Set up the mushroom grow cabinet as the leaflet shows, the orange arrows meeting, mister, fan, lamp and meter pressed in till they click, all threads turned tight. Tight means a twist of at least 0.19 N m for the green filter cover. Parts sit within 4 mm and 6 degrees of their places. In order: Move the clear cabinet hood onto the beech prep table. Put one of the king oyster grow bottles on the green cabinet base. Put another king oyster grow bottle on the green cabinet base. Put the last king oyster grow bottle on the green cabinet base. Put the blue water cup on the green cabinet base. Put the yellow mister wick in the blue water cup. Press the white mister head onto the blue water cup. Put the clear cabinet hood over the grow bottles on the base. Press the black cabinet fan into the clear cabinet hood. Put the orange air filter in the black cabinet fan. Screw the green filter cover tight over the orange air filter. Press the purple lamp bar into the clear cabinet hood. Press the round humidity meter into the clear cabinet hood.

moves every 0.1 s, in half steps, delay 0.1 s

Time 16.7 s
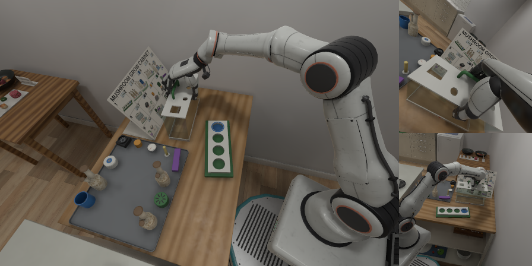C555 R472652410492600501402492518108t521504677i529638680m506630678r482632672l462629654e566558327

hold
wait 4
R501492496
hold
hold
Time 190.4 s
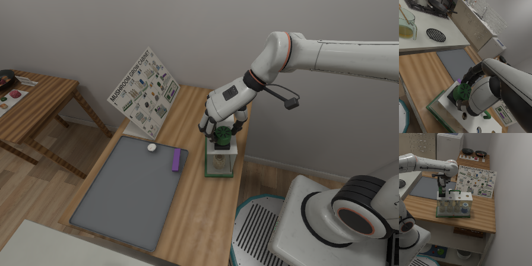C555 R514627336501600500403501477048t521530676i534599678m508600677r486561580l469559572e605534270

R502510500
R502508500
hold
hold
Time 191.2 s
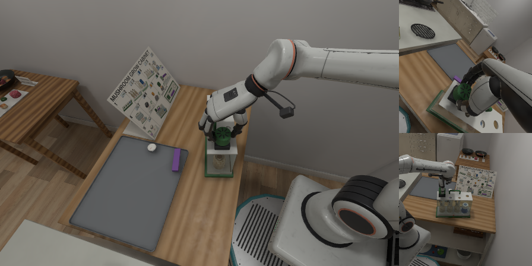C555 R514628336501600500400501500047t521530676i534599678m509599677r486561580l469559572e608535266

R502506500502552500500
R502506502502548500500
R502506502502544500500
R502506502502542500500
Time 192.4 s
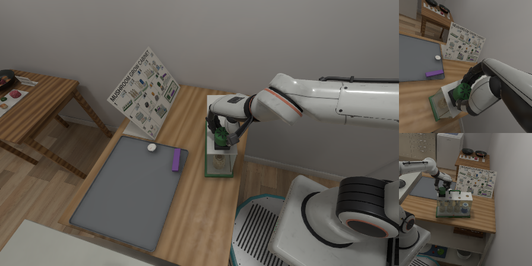C555 R514628336500600500445500584047t522530676i533599678m509599677r486561580l469559572e624538262

R503506504502562498500t501525494
R503504504502574498500
R503504506502582498500
R503504506502584498500
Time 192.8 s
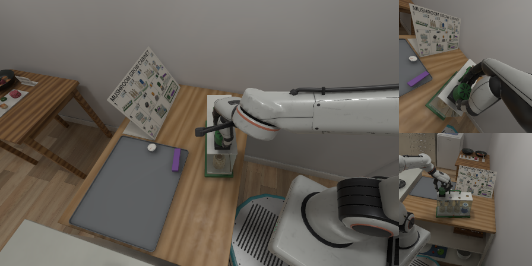C555 R514629336500600500501500600047t522530676i533599678m509599677r486561580l469559572e613535272

R503504504500586498500
R502504502500586498500
R504504501500588498500
R504504501499588496500
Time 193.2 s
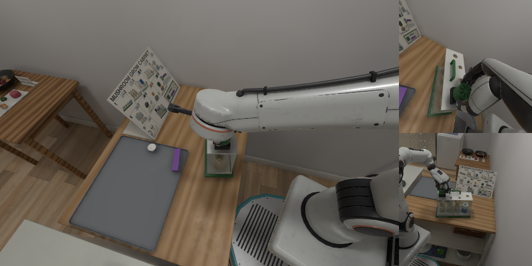C555 R515629336499600500554500584047t521530676i533599678m509599677r486561580l469559572e599534277

R504504501499588496500
R504504501500588498500
R506504501500588498500
R506504499498588498500
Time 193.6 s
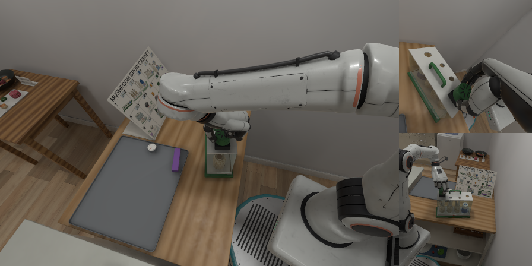C555 R515629336500600501597500525047t521530676i533599678m509599677r486561580l469559572e577537286

R504504499498588500500
R504504497500588500500
R506504497500586498500
R506504497498586500500
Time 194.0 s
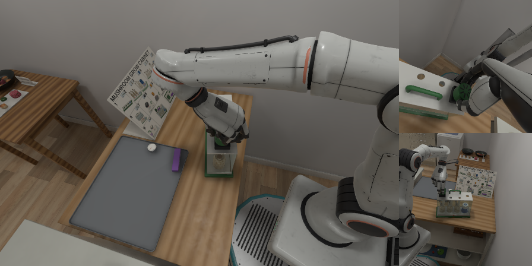C555 R515629336501600501592500461047t521530676i533598678m509599677r486561580l469559572e569541294

R504504497498588502500
R504504497498588502500
R504502497498584500500
R504502497498574502500
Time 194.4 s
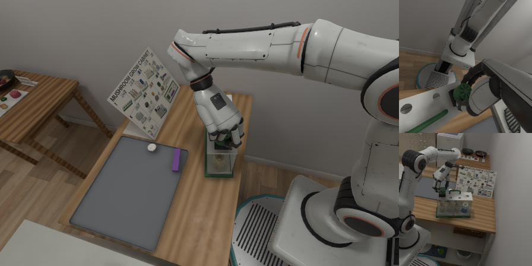C555 R514629336501600501557500417047t520530676i533598678m509599677r486561580l469559572e570542298

R503502495498560502500
R503502495498534502500
hold
hold
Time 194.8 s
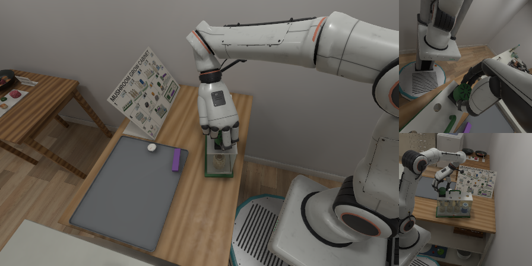C555 R514629336501600500524500403047t520530676i533598678m509599677r486561580l469559572e575541299

Rt503524495i499489498m500491497
Rt501512498i500495499m500496499
Rt500499500i500501500m500500501
Rm500501500
Rt500499500i499502500m500502500
Rt500499500i500503500m500503500
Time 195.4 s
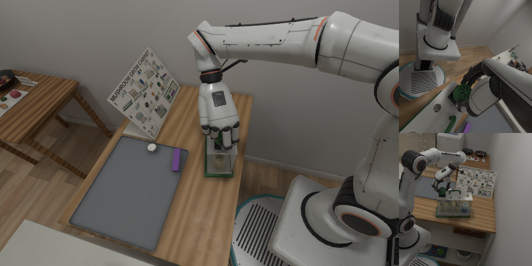C555 R514629335501600500524500403051t520527676i533599678m509600677r486561580l469559572e575540299

Rt500498500i500504500m500504500
Rt501494500i500509500m500508500r500500504l500499502
Rt501494500i500508500m500507500r500499506l501497508
Rt501497500m500506500r500495507l501498505
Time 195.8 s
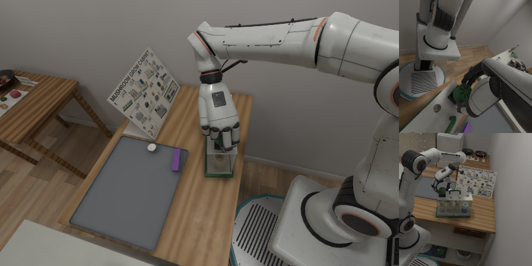C555 R514629335501600500524500403062t520523676i533606678m509606677r486561582l468558573e575540299

Rt501501500r500497508l501498508
R504498501500482500500r500500505l501499506
R504498501500454500500r500501505
R502500500500430500500r500500503
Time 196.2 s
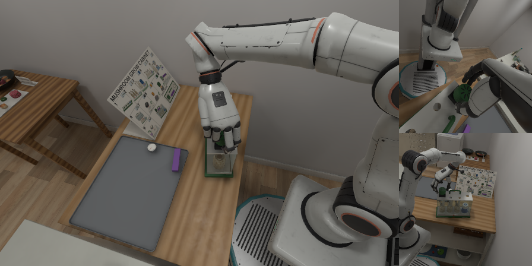C555 R515629336501600500533500406066t521522676i533610678m509610677r486558591l469555583e574541299

R502500500500412500500
R502498500500406498500r500499502
R502498500501402496500
R502498500501404496500
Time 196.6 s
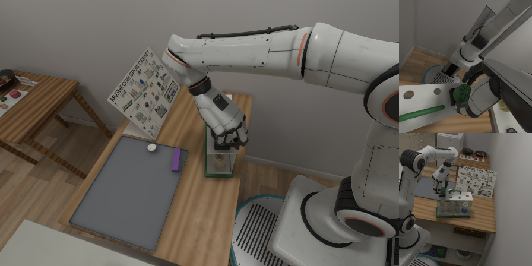C555 R515629336500600500589500454066t521523676i533610678m509610677r486557594l470555584e570541295

R502498502502402498500
R502498502502402498500
R502496500500402498500
R500496500500404498500
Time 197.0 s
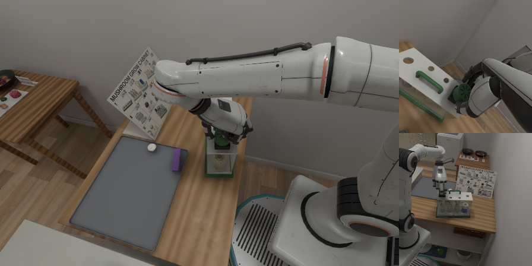C555 R515629336500600499599500517066t521523676i533610678m509610677r486557594l470555584e574539288

R500498502502404498500
R502498502502404500500
R502496500500402500500
R502496500500404502500
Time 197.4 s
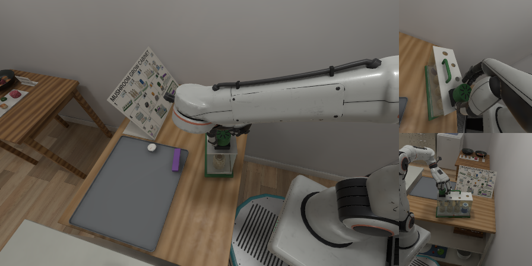C555 R515629337502600499562500579066t521523676i533610678m509610677r486557594l470555584e589534280

R500496500500404502500
R500496500500402502500
R500496498500404502500
R502498498501416504500
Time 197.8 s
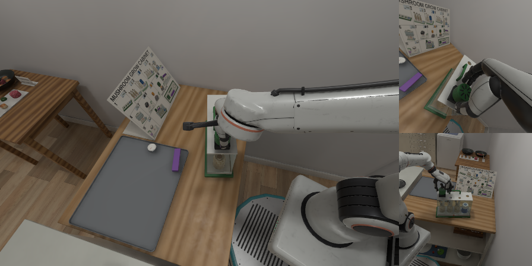C555 R514629337503600499493501600066t521523676i533610678m509610677r486557594l470555584e611534273

R502498498501434504500
R502498500501444504500
R502498500500448502500
R502496500500452502500
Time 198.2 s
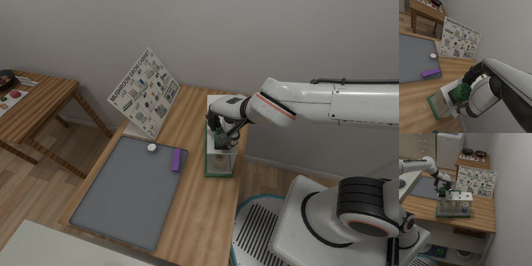C555 R514629336503600500441501581066t521523676i533610678m509610677r486557594l470555584e623538263

R500496500499458504500
R500498500498460502500
R500498502498462502500
R500498502498462502500
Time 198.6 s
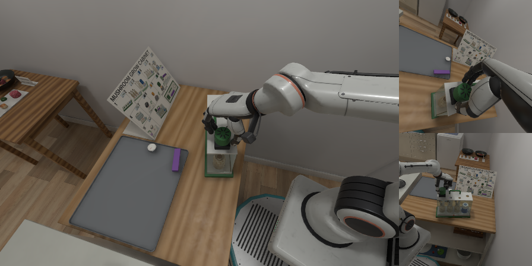C555 R514628336502600500419501559066t521523676i533610678m509610677r486557594l470555584e622538259

R502498500498460502500
R500500500498458502500
R500498500498460502500
R500498500498474502500
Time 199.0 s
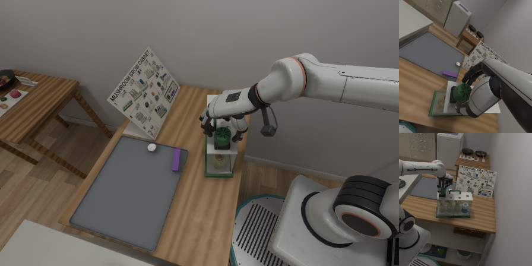C555 R514628336501600501405501532066t521523676i533610678m509610677r486557594l470555584e617537259

hold
hold
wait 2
R500500500
hold
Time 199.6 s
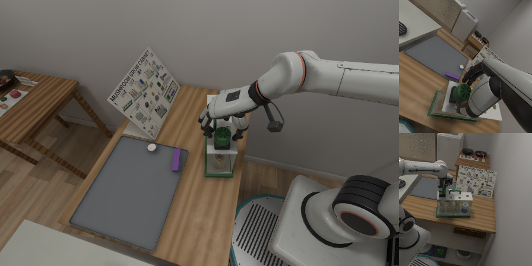C555 R514628336500600500404500528066t521523676i533610678m509610677r486557594l470555584e616537260

R500500500
hold
R500500500
hold
Rt500504500i500496500m500496500
Rt500505500
Ri500496500m500496500
Rt500504500i500496500m500496500
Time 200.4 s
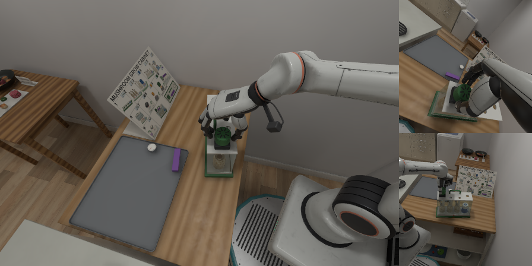C555 R514628336500600500404500528059t522526676i533606678m509607677r486557594l470555584e616537260

Rt500504500i500496500m500496500
Ri500496500m500496500
Rt500498500i500496500m500496500
Ri501496500m500496500
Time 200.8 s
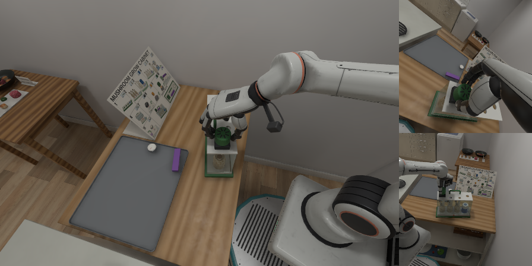C555 R514628336501600500404500528052t522528677i533602678m509602677r486557594l470555584e616537260

Ri501496500m500501500
Ri500496500
Rt500504500i499500500m500499500
Rt501514498i499496499m500493499r500500497l501500498
Rt501523496i499491498m500489497r500500496l501501496
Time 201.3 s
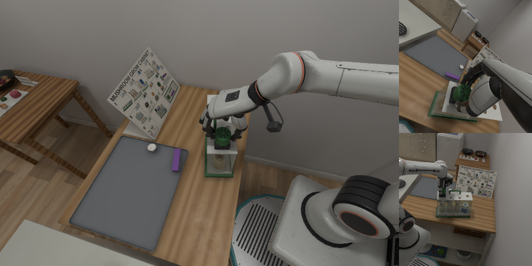C555 R514628336500600500404500528051t522527677i534599678m509601678r486557594l470555584e616537260

Rt502525494i499488497m500488496r500500496
R500500502500506500500t502525495i499487497m500487496r500500496l501501496
R500502502500522500500r500500496l501501497
R500502502500536500500r500500496l501501497
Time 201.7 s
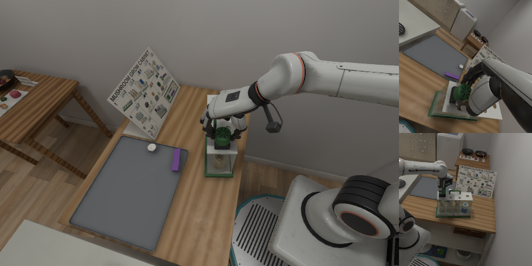C555 R514628336501600500405501532047t522530676i534598678m509600677r486557589l470557579e616537260

R502502502502540500500r500501496l500501497
R502504502502540498500
R502504502502540500500r500501496l500501497
R502504502502540500500
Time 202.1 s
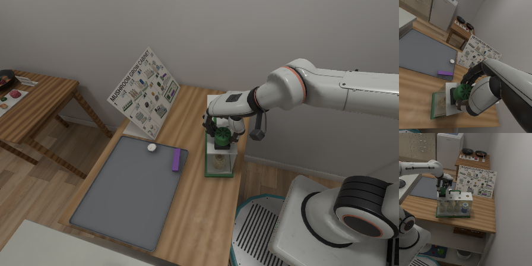C555 R514629336501600500419501559047t522530676i535597678m509600677r486558584l470558576e621538259

R502504502502540500500r499501497l500501497
R502504502500544498500
R502504502500546498500r499502498
R502504502502548498500
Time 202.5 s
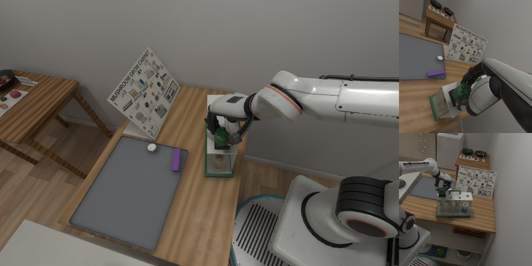C555 R514629336500600499441501581047t522530676i535598678m509600677r486558581l469559573e624538262

R504504501502554498500
R505504503502568498500r500502499
R505504503502580498500
R502504502502586498500
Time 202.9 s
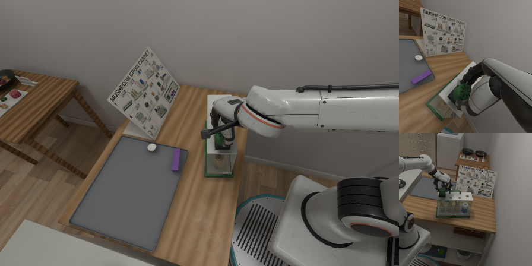C555 R514629336500600500484500599047t522530676i535597678m509599677r486560580l469559572e619536268

R502504502500588498500
R504504501500590498500
R504504501499590496500
R504502499499590496500
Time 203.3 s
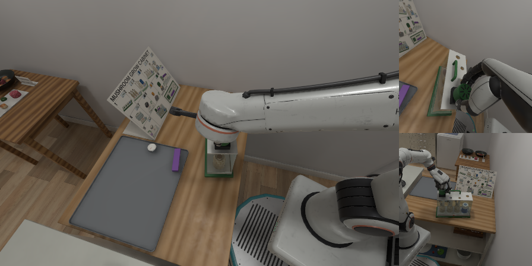C555 R514629336499600501548500588047t522530676i535597678m509600677r486561580l469559572e601534276

R504502499499590496500
R504504499498590498500
R504504497498592498500
R506502497498590498500
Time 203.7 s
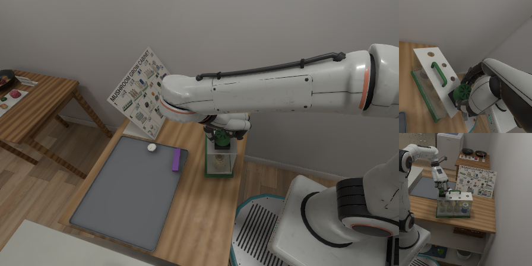C555 R515629337500600501592500538047t522530676i535597678m509599677r486561580l469559572e581536283

R506502497498590498500
R503502495498590500500
R503502495498590500500
R503502495498588500500
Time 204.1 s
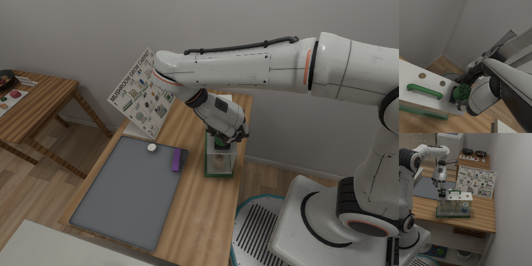C555 R515629336501600501594500465047t522530676i535597678m509599677r486561580l469559572e569541293

R501502496498592500500
R501502496498590502500
R501502496498588502500
R501502496496576503500
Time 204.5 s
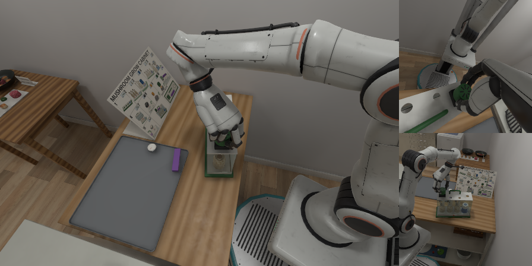C555 R515629336502600502551500414047t522530676i535597678m509599677r486561580l469559572e571542299

R501502496497562505500
R501502496499534504500
hold
R499502496498502502500
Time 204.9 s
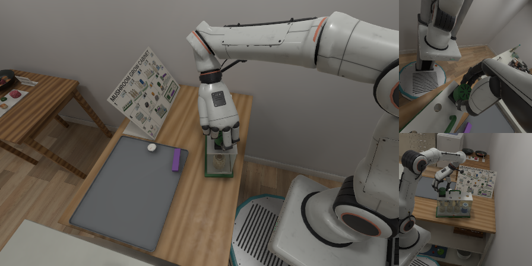C555 R515629336502600501524500403047t522530677i535597678m509599677r486561580l469559572e575540299

hold
hold
Rt501518497i498492499m499492498
Rt500505499i499498499m500497499
Rt500499500i500501500m500501500
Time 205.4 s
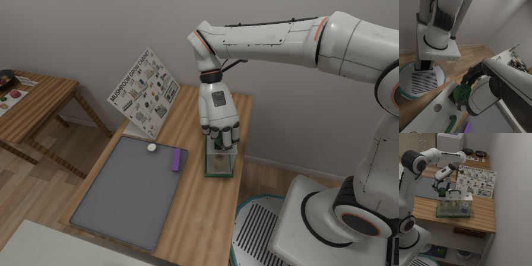C555 R515629336501600501523500403047t522529677i534597678m509599677r486561580l469559572e575540299

Rt500499500i500501500
Rt500499500i500502500m500502500
Rt500499500i500503500m500503500
Rt500495500i500509500m500507500r500499502l500499502
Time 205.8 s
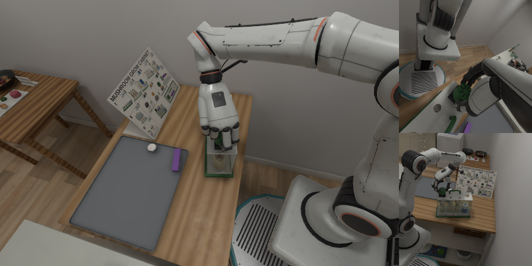C555 R514629335501600500524500403052t522526677i534599678m509601677r486561580l469559572e575540299

R502498500t499493500i500510500m500508500r500496505l500499504
Rr500497509l500498504
Rt499500500r500499506l501498508
R502498500500494500500m500501500r500500504l500499505
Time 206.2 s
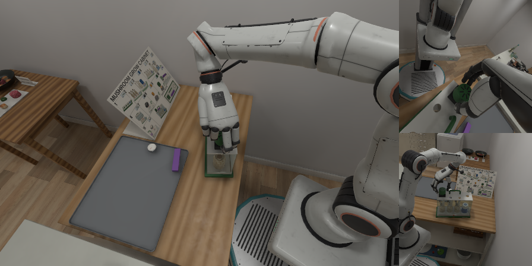C555 R514629335501600500524500403068t522520677i534609678m509609677r486558588l469557578e575540299

R502498500500468500500r500500503l500500504
R502498500500440500500r500500503l501500502
R502500500500420500500r500500503l501500502
R502500500500408498500r500500503l501500502
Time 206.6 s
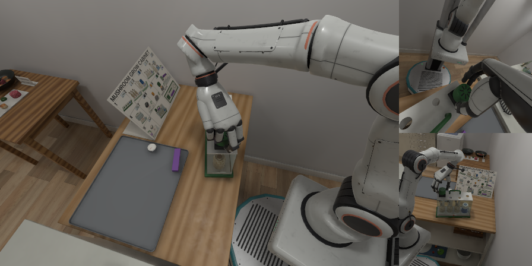C555 R515629336499600500559500419066t521522677i534610678m509610677r486558591l470556582e571542298

R502500500499404496500l500499502
R502500500499402496500r500499502
R502498502502402498500
R502498502502402498500
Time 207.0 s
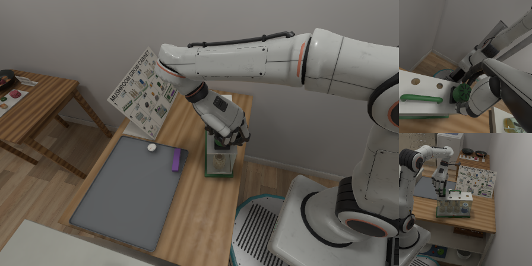C555 R515629336500600499596500471066t521522677i534610678m509610677r486557593l469555584e569541294

R502498500502402498500l501500500
R502498502502404498500
R502496502502402498500
R502496502500402500500
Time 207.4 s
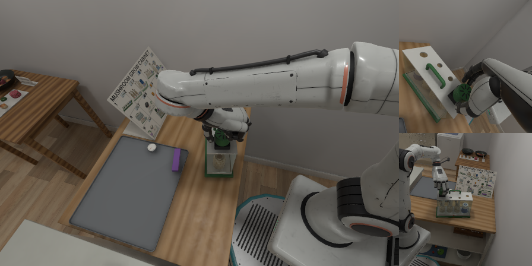C555 R515629336501600500591499542066t521522677i534610678m509610677r486557594l470555584e578537285

R502498500500402500500
R502498500500404500500
R500498500500402502500
R500496500500402502500
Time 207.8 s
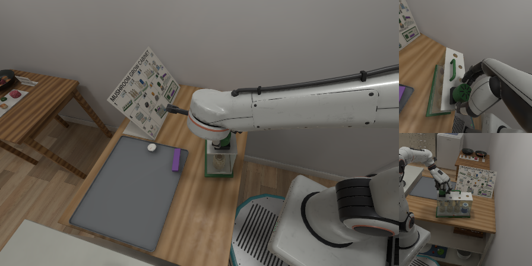C555 R514629337502600499538500592066t521522677i534610678m509610677r486557594l470555584e597534277

R502498498500404502500
R502498498500408502500
R502498498501424504500
R500496498501440504500
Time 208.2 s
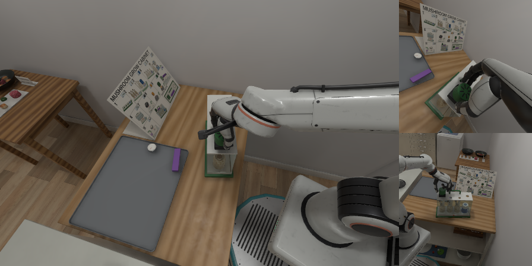C555 R514629336503600499464502593066t521522677i534610678m509610677r486557594l470555584e620536267

R500498498501446504500
R502498500501450504500
R502498500498456502500
R500498500498460502500
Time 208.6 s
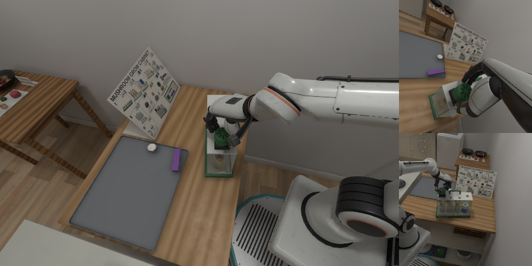C555 R514629336502600500432502573066t521522677i534610678m509610677r486557594l470555584e623538261

R500498502498462502500
R502498502498460502500
R500498500498460502500
R500500500498460502500
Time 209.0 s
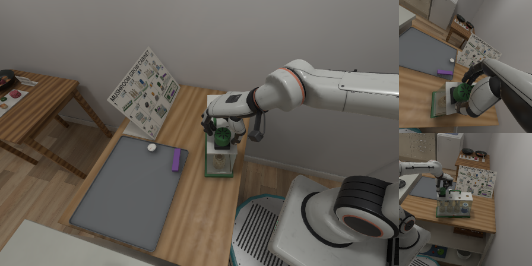C555 R514629336502600500415502553066t521522677i534610678m509610677r486557594l470555584e621538259

R500500500498460502500
R500498500498466502500
R500498502498482502500
hold
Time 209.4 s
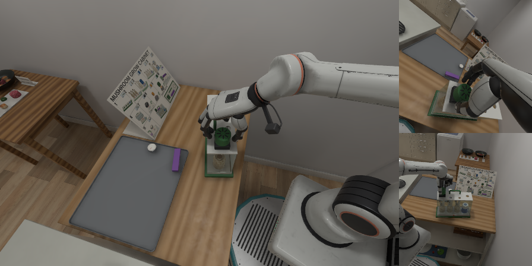C555 R514629336501600501404501528066t521522677i534610678m509610677r486557594l470555584e616537260

hold
hold
Rt500505500i499496501m500496501
hold
Rt500505500i500495500m500496500
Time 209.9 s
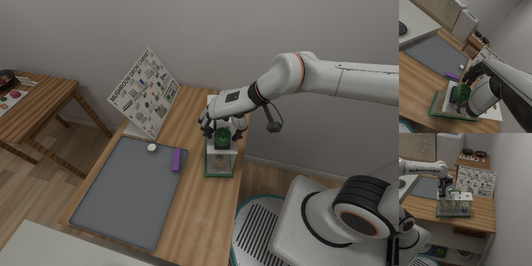C555 R514629336501600500404501528062t521525677i534608678m509608678r486557594l470555584e616537260

Rt500504500i500494500m500494500
Rt500504500i500493500
Rt500499500i500494500m500495500
Ri500493500m500495500
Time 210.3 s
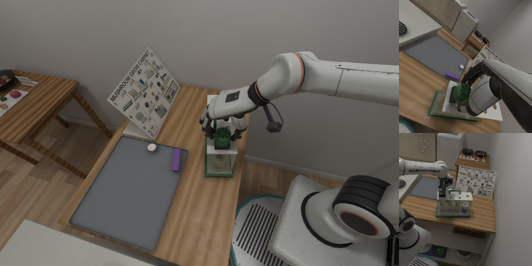C555 R514629336501600500404501528052t521528677i534600679m509602678r486557594l470555584e616537260

R500500500t500504499i500497499m500498499
Rt501514498i499493498m500494498r500501497l500501498
Rt502524495i499490497m499491496r500500496l501500496
R502500500500506500500t502527494i498487497m499488496r500500496l501501496
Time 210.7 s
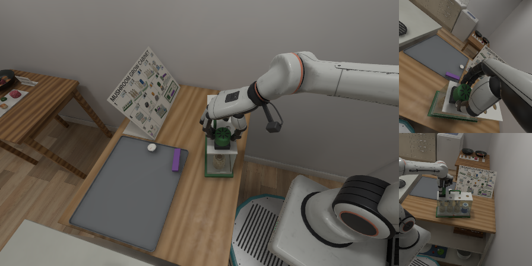C555 R514629336501600500404501528050t521528677i534598678m509600678r486557593l470556584e615537260

R502500500500522500500r500500496l501501496
R500500502500536500500i498487497r500500496l501501496
R500502502502540500500t502525495r500500496
R502502502502540500500r500501496l500501497
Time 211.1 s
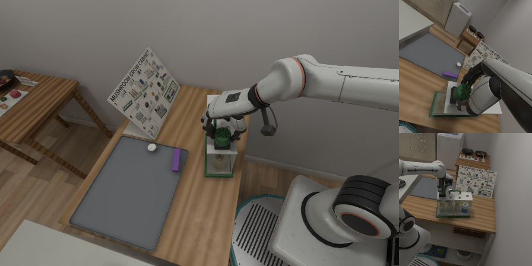C555 R514629336501600499411501546047t521530676i534598678m509599677r486557587l470557578e620538259

R502502502502540500500r499501496l500501497
R502502502502540500500
R502504502502540500500r499501496l500501497
R502504502500542498500
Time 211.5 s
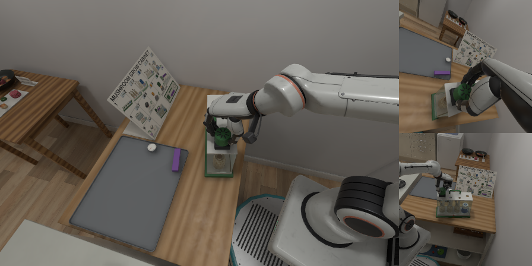C555 R514629336500600500426500567047t521530676i534598678m509600677r486558583l470558575e623538260

R502504502500546498500
R502504502502548498500r500502499l500501499
R504502501502552498500
R505502503502568498500
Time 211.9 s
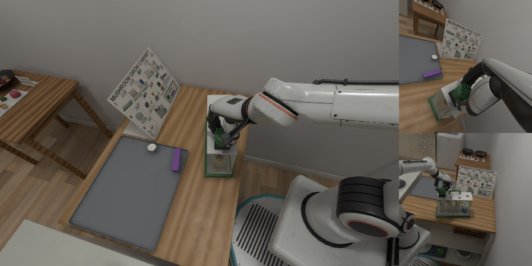C555 R514629336500600500452500588047t521530676i534598678m509600677r486559580l469559573e623537265

R503502504502584498500r500502499
R503504504502592498500
R502502502500592498500
R504502501500592498500
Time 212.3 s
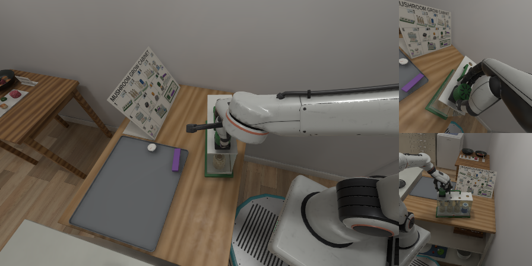C555 R514629336500600500509500600047t521530676i534598678m509599677r486561579l469560572e611534273

R504502501499592496500
R504502499499592496500
R504502499500592498500
R504502499498592498500
